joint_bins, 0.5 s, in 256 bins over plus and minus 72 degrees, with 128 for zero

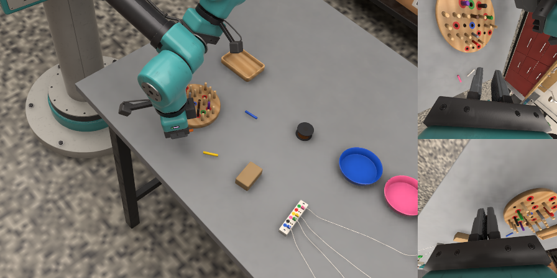R joints -12 70 49 -13 62 133, 828 -79 52, 4 16 -99, -91 42 3, 5. L joints -13 50 82 21 46 -1, 689 30 120, 1 -58 -82, 0 -82 58, 20. Camera 1395 -447 990, -45 36 -82, 57 82 5

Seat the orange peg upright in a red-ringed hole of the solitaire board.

134 106 170 197 106 51 0 128 128 128 128 128 128 54
